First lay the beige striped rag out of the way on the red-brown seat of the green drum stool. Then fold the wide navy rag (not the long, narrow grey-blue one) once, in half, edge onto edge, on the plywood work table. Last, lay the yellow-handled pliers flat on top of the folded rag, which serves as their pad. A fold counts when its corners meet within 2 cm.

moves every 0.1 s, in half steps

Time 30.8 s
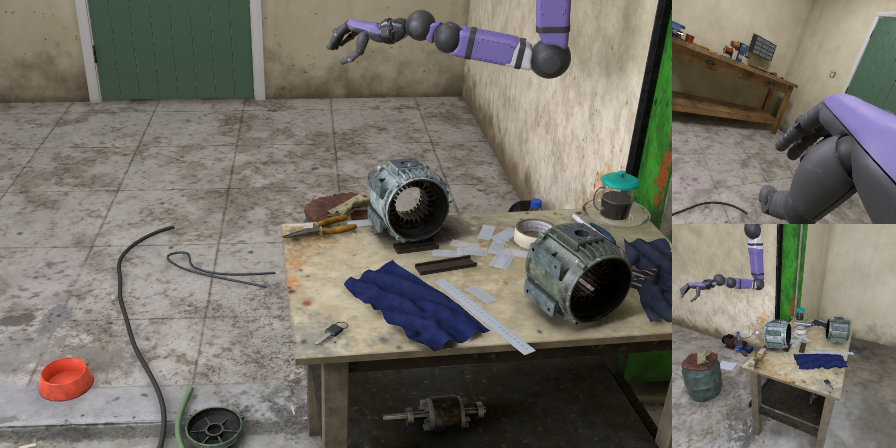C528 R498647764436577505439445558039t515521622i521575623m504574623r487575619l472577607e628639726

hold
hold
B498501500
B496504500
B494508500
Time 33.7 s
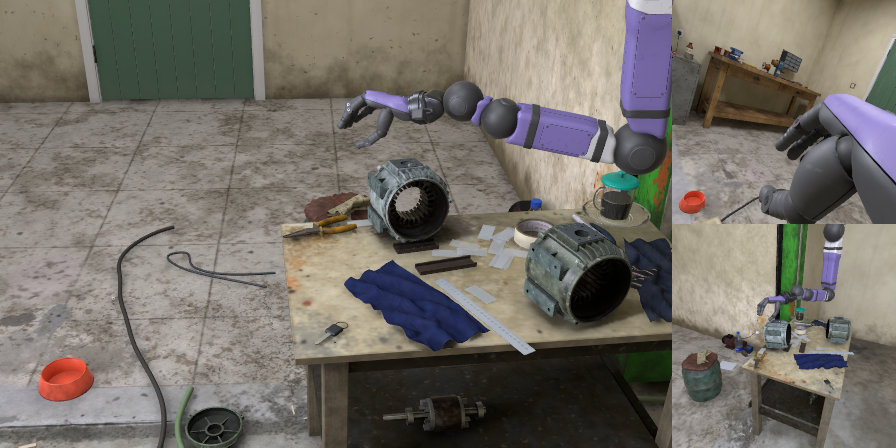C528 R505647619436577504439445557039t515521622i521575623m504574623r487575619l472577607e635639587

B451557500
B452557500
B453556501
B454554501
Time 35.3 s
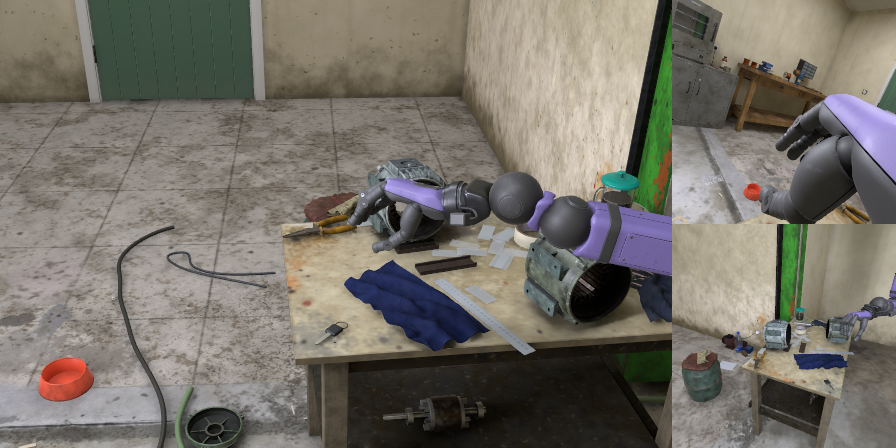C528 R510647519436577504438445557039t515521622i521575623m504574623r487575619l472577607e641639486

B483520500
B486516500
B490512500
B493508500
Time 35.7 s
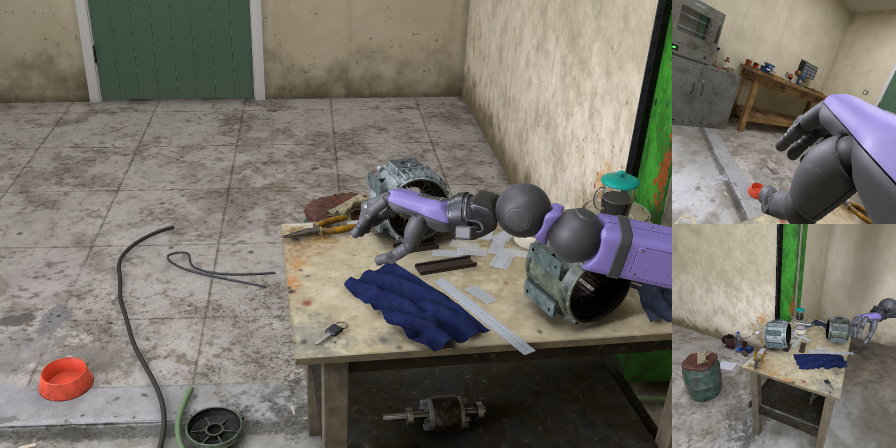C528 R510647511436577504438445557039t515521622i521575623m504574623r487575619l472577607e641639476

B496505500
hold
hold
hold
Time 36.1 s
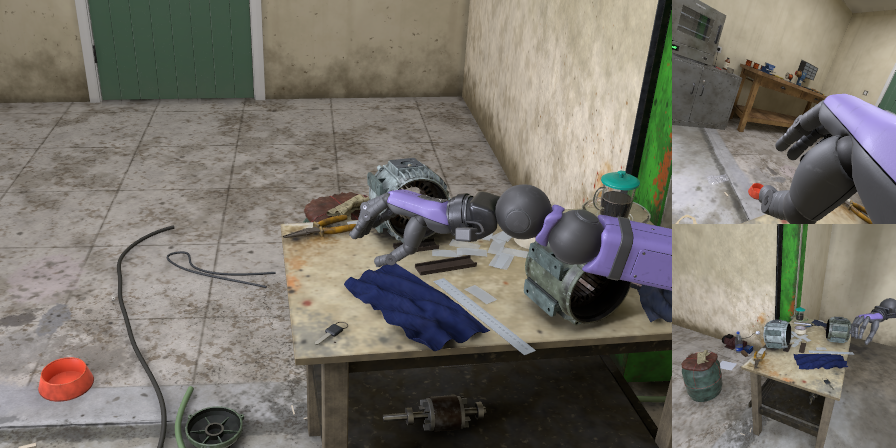C528 R510647510436577504438445557039t515521622i521575623m504574623r487575619l472577607e641639475

hold
hold
hold
hold
R511514508499504494500
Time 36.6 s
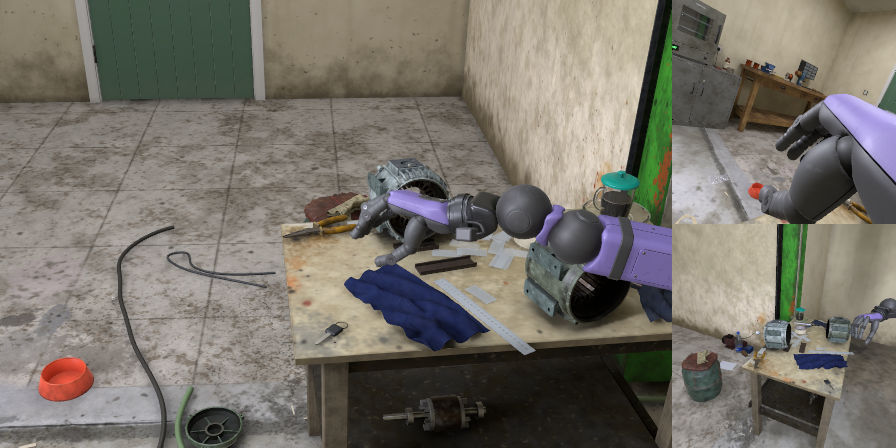C528 R510647510436577504438445557039t515521622i521575623m504574623r487575619l472577607e641639475

R523530517498508486500
R534546527495512477500
R543558534494514473500
R548564539494516471500
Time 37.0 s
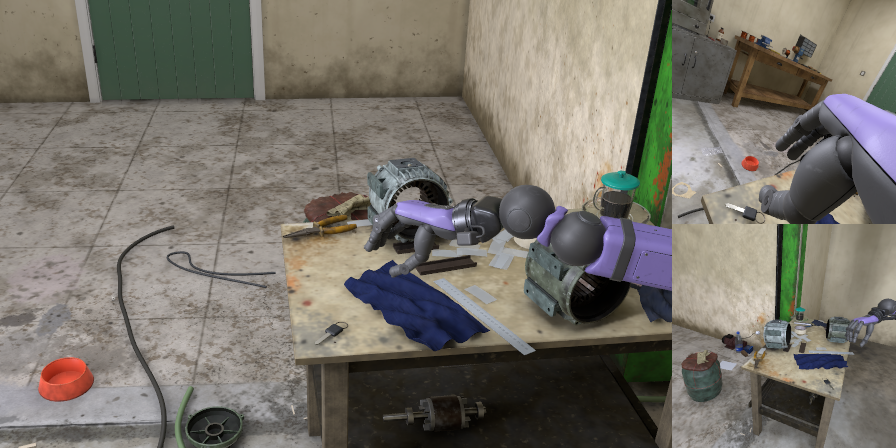C528 R517656515448585506436456563039t515521622i521575623m504574623r487575619l472577607e642639474

R552568539493516469500
R551568541493516467500
R551566543493516467500
R553568541491516467500
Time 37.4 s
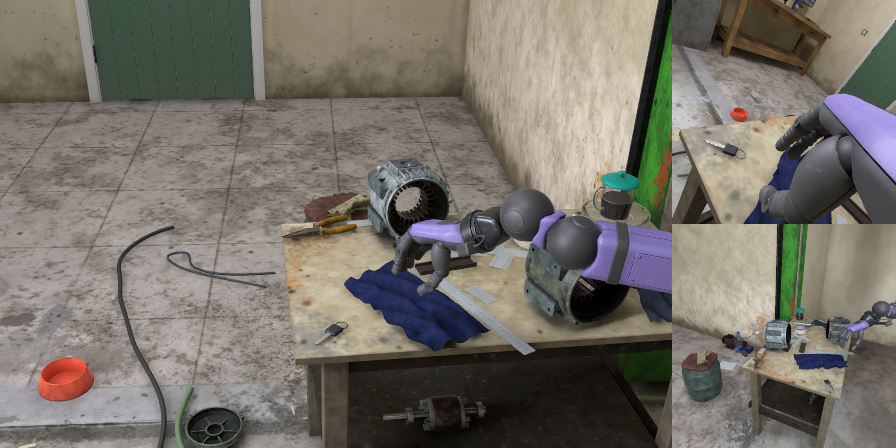C528 R529671524470595506436475572039t515521622i521575623m504574623r487575619l472577607e641639474

R555568540491516467500
R553566541491514469500
R548562537492514471500
R539550531495512477500
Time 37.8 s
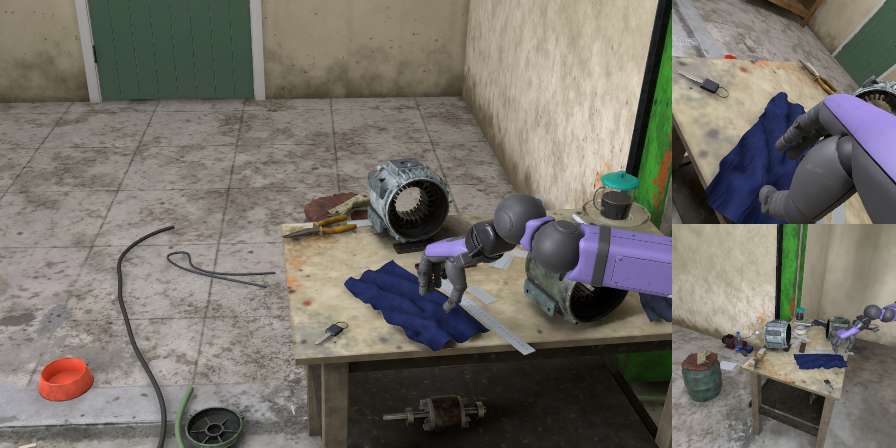C528 R541685532492600502441494580039t515521622i521575623m504574623r487575619l472577607e636640475

R526534522498508484500
R516518512499504490500
hold
hold
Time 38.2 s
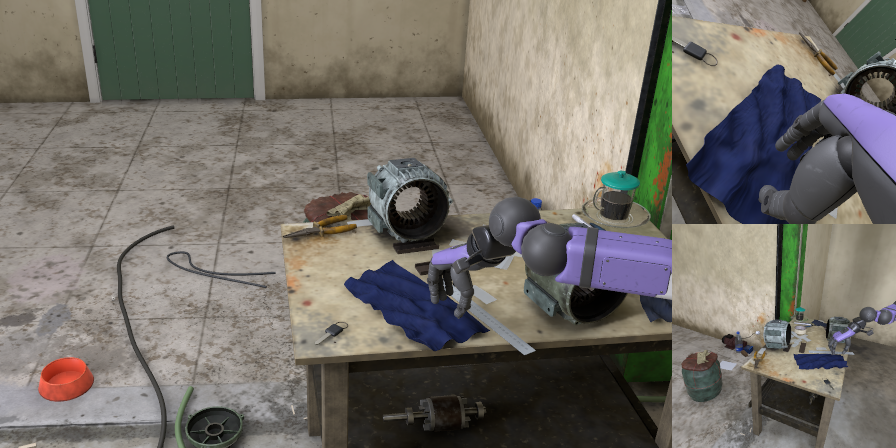C528 R545690535500600500444500583039t515521622i521575623m504574623r487575619l472577607e633640476

hold
R503520495
R507538491500502500500
R508542489
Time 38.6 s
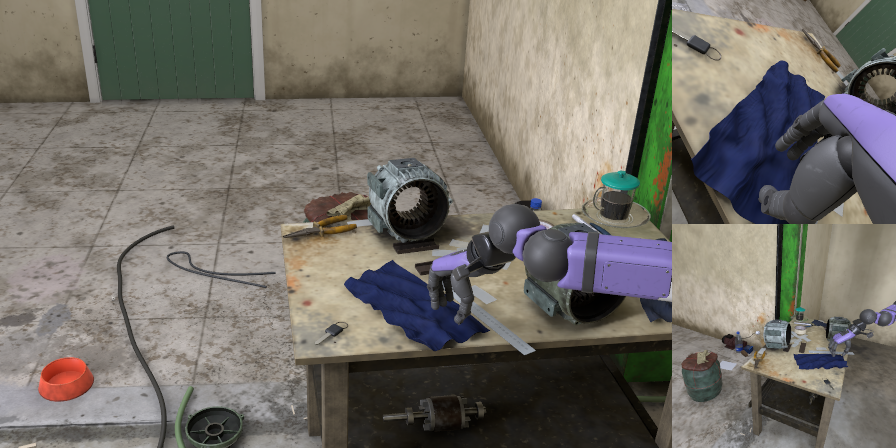C528 R546694534501600500444500583039t515521622i521575623m504574623r487575619l472577607e634640475

R503536492
R501530496
R502524500
R502514500
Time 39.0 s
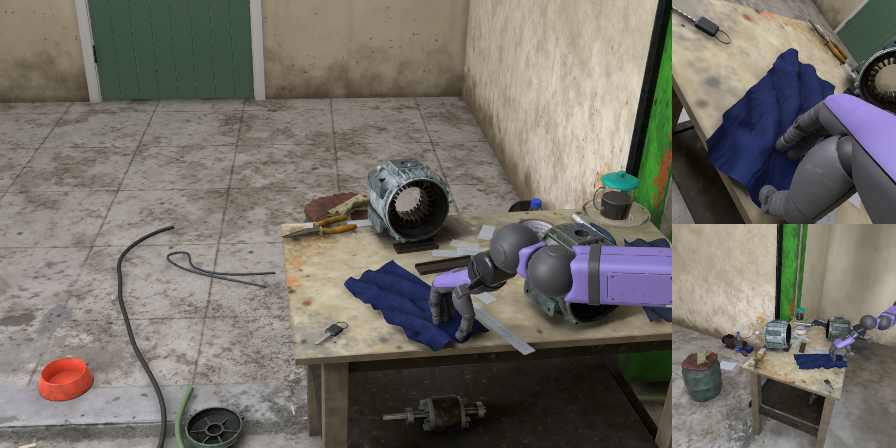C528 R547700533500600500444500583039t515521622i521575623m504574623r487575619l472577607e636640475

R500506500
hold
hold
Rt500505500i500495500m500496500r500495500l500494500
hold
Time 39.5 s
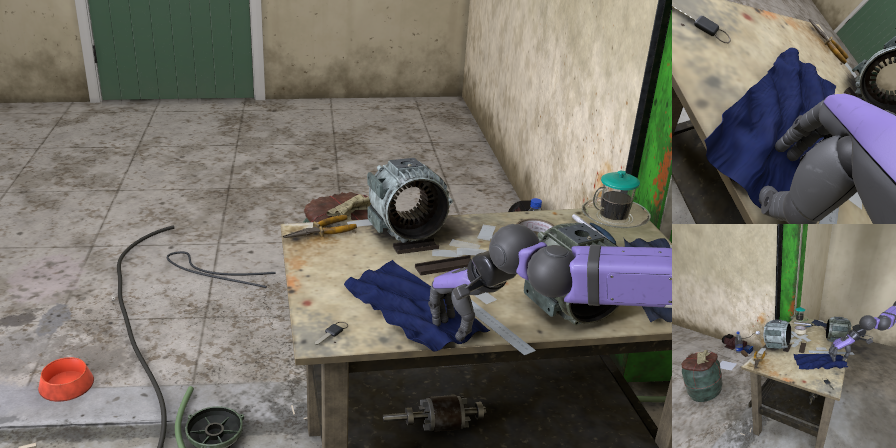C528 R546700533500600500444500583036t515521622i521572623m504572622r487573619l472573608e636640475

Ri500495500r500495500l500494500
Ri500495500m500496500r500495500l500492500
Rt501504500i500495500r500495500
Ri500494500m500496501r500495500l501494500
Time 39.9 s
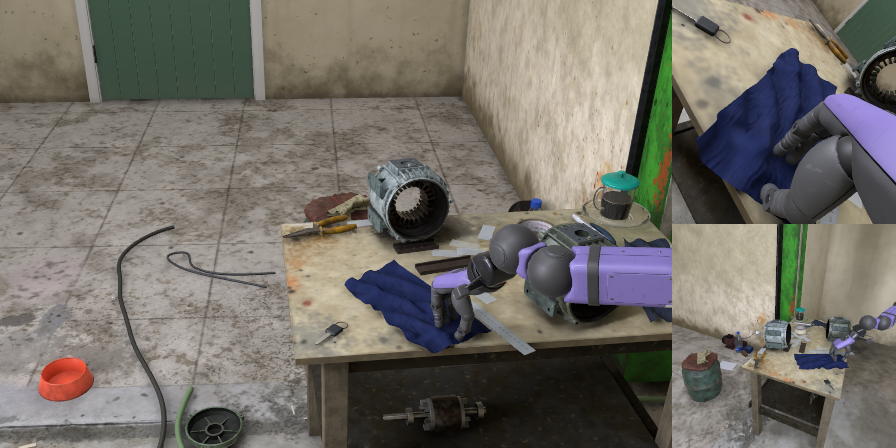C528 R546700533500600500444500583029t515523622i521566623m504568622r487566619l472565608e636640475

Rt501504500i500494499m500496500r500495500l501496500
Rt500504500i500494499m500496500r500495500l500496500
R504506497500500500500t500504500m500495500r500495500l500497500
Rt500505500r500495500l500497500
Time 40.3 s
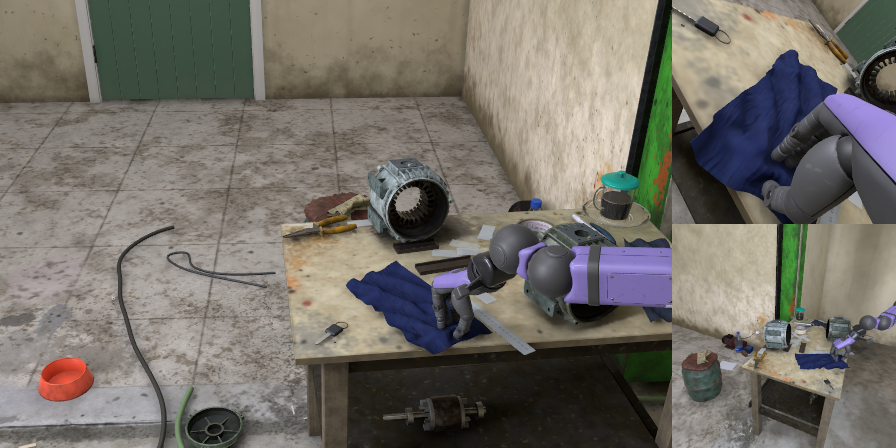C528 R546700533500600500444500583020t515526622i521560622m504563623r487560619l472560608e636640475

Rt500505500m500496500r500495500l500497500
Rt500505500m500495500r500495500l500496500
Rt500505500r500495500l500496500
Rt501505500i500502500m500495500r500495500l500496499
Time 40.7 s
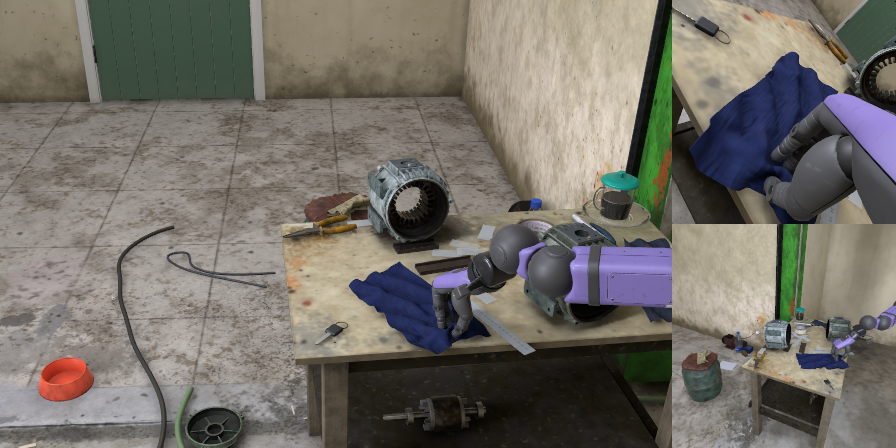C528 R546700533500600500444500583013t514531622i521559622m504558623r487554619l472556607e636640475

Rt501505500i500504501m500495500r500495500l500495499
Rt501506500i500504501m500495500r500495500l500496499
Rt500506500i500503501m500495500r500496500l500501500
Rt500505500m500495500l500498500
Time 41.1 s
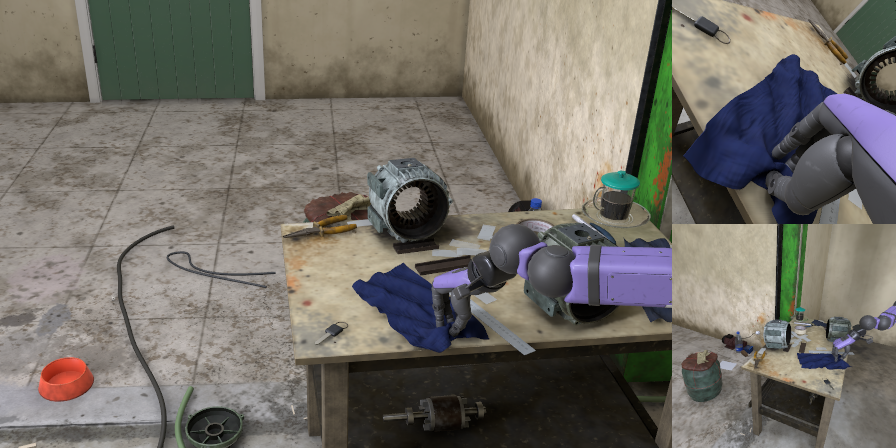C528 R546700533500600500444500583007t515536622i521564623m504552623r487548619l472553607e636640475

Rt500505500m500495500
Rt500505500l500499500
Rt500505500l501499500
Rt501507498i500495499m501497499r500502500l501501500
Rt503519491i500488497m501493497
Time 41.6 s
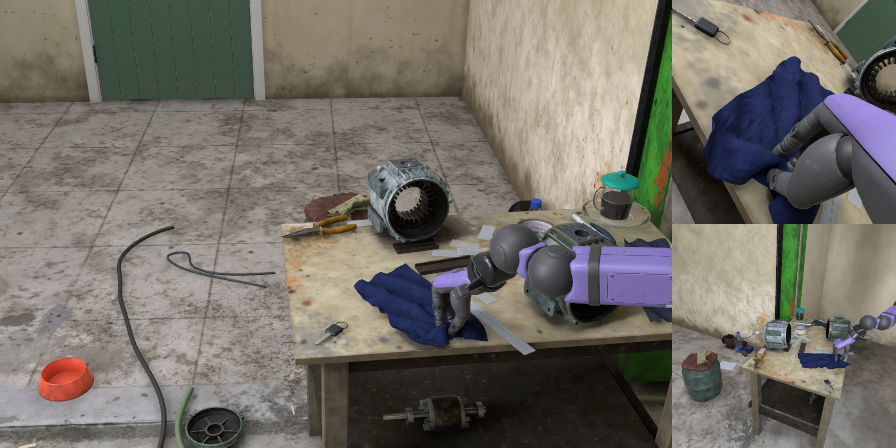C528 R546700533500600500444500583003t515539623i521564623m503550624r487548619l472551606e636640475

Rt505529484i499482495m502489495r500501500
Rt504530482i499485495m501489494
Ri499486495l499499500
Rt503529484i499485495r500499500
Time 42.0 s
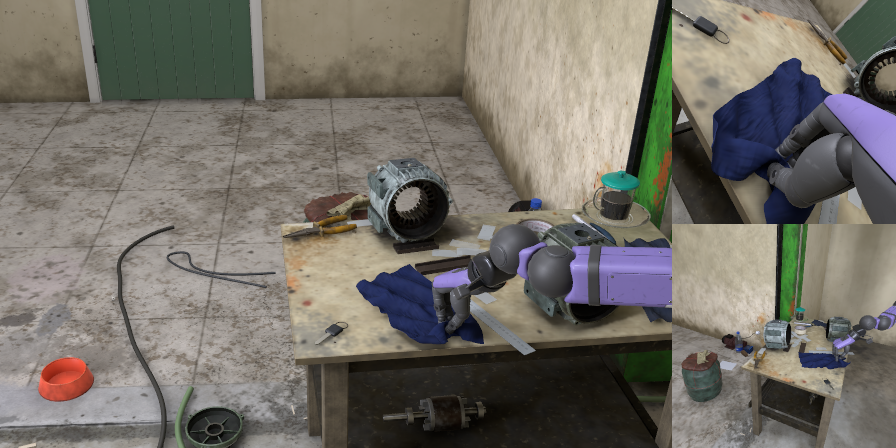C528 R547700534500600500444500583000t518543620i521558622m506549623r487549619l473551606e636640475

Rm499489494
Rt500528484
R500496500m499490495
R499478506i501483494
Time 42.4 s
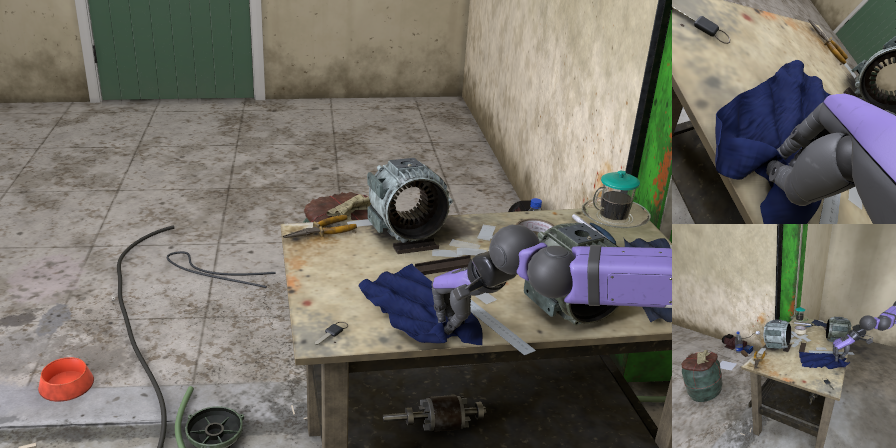C528 R546700533500600500444500583000t519545621i519559622m504545622r487548619l472551606e636640475

R493464509r500499500
R491458509
R495468507t500526484
hold
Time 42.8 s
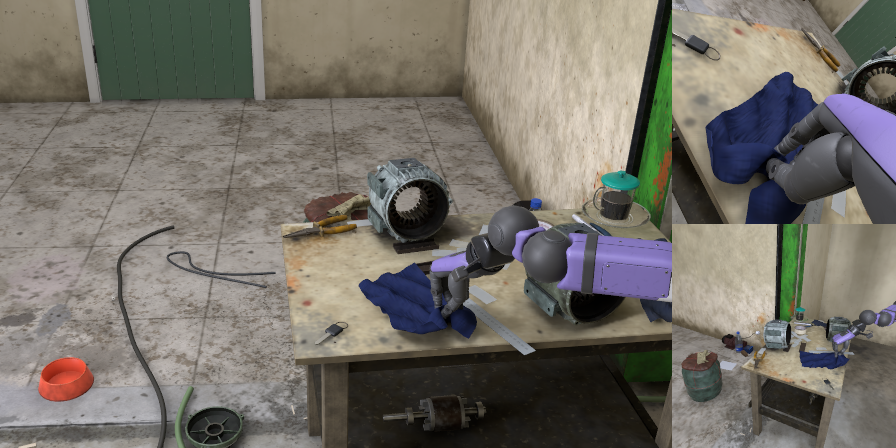C528 R545693535500600500444500583000t520546620i522560622m504542620r487547619l472551606e634640476

hold
R500500500
hold
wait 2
R492488515500502500500
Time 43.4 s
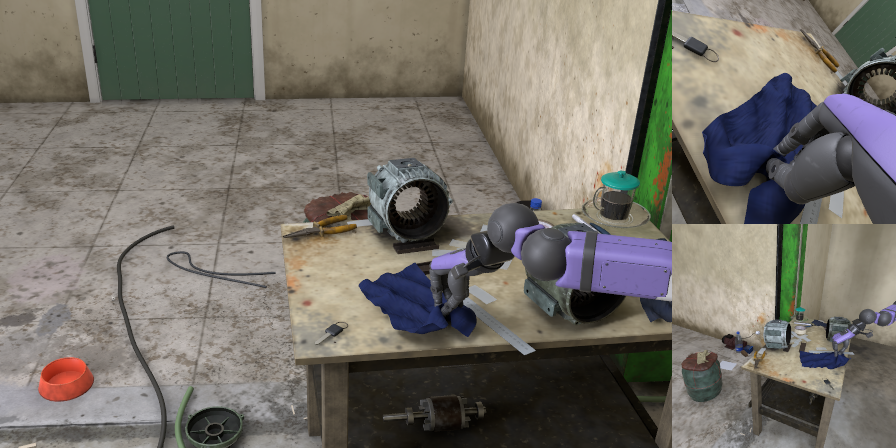C528 R545692535500600500444500583000t520546620i522560622m504542620r487547619l472551606e633640476

R482474531500504500500
R473464549500506500500
R470468555500508500500
R467480562500508500500
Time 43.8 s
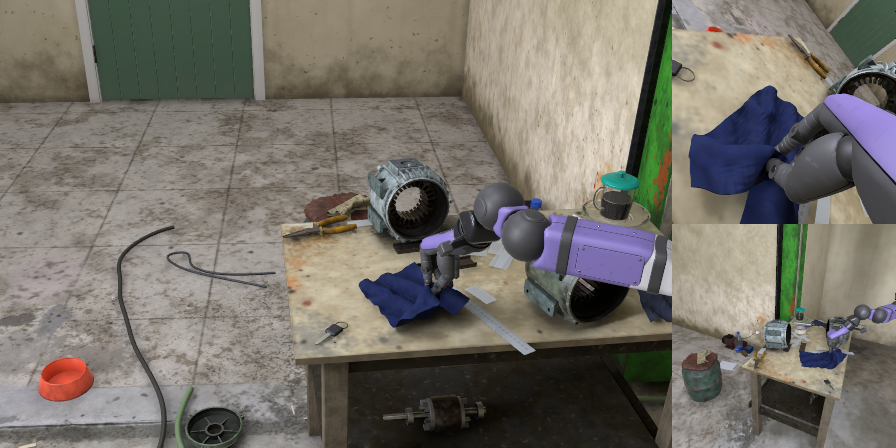C528 R540686544500600500448500585000t520546620i522560622m504542620r487547619l472550606e624640480

R465494562500508500500
R466510558500506500500
R469522551500506500500
R474532544500506500500
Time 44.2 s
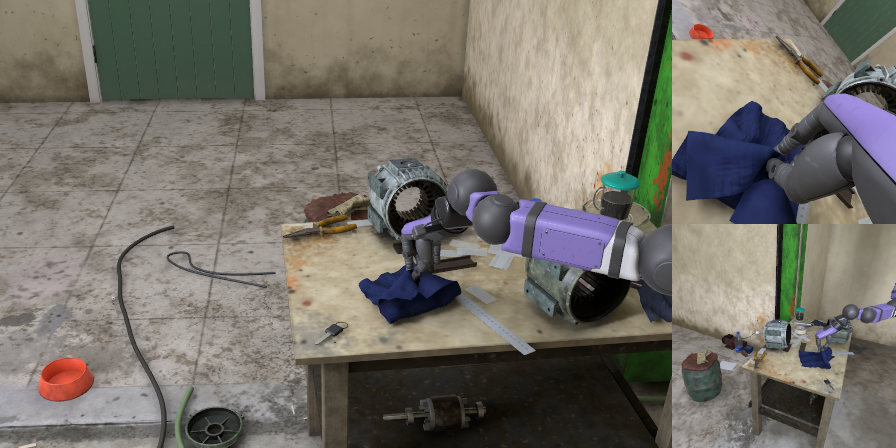C528 R534687555500600499451501587000t520546620i522560622m504542620r487547619l472551606e613638486

R478532542502506500500
R483532533
R486528526
R487526520500500502500
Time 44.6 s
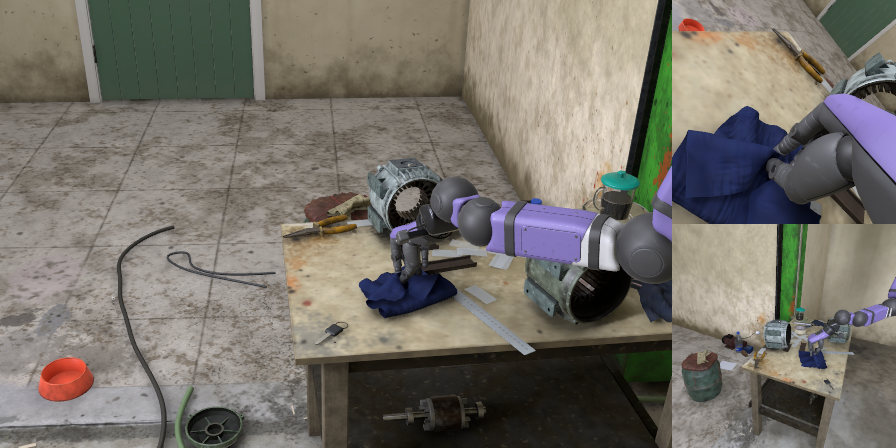C528 R529693563501600500454500589000t520546620i522560622m504542620r487547619l472551606e608636491

R488524518
R494516511
hold
hold
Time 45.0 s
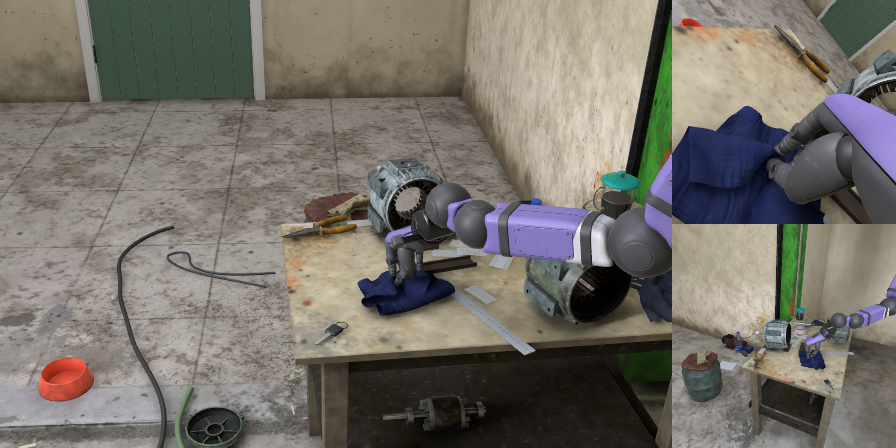C528 R527698566500600500454500589000t520546620i522560622m504542620r487547619l472551606e606635492

hold
R502496500
R512486496
R519478495
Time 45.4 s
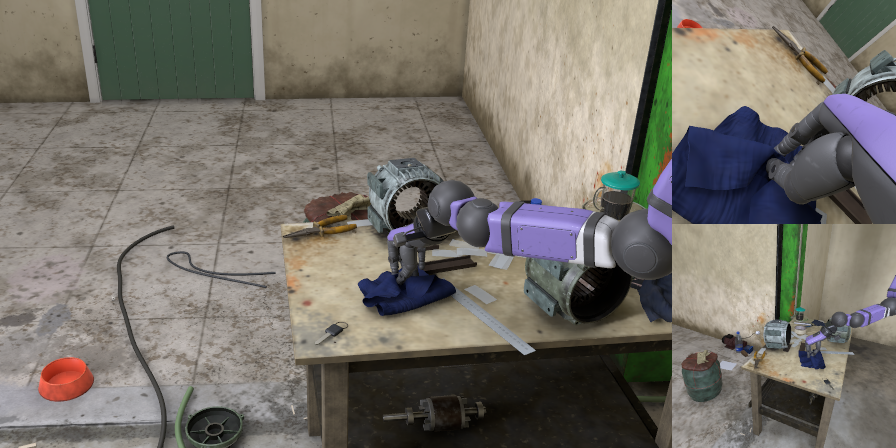C528 R529696566500600500454500589000t520546620i522560622m504542620r487547619l472550606e607636492

R518486501
R509500509
R500514514
R496520513
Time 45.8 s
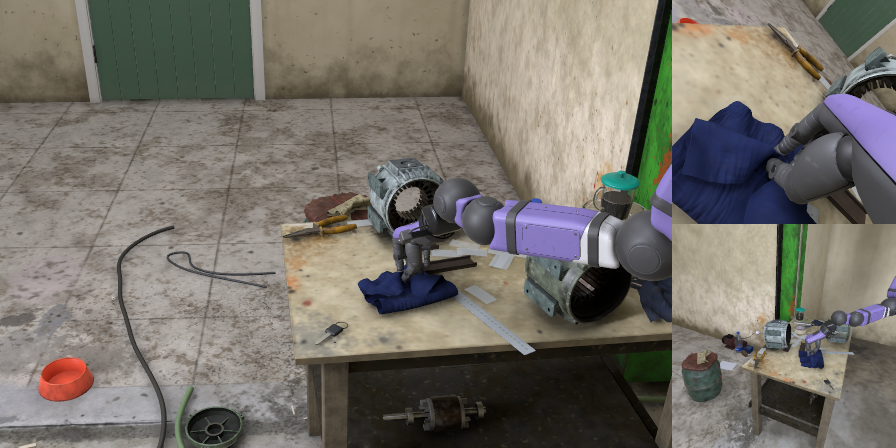C528 R530696568500600500454500589000t520546620i522560622m504542620r487547619l472551606e609636492

R495514509
hold
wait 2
Rt499521488i498486496m500501500r500504501l499503501
Rt496497500i499503501m499521505r498520503l497515502
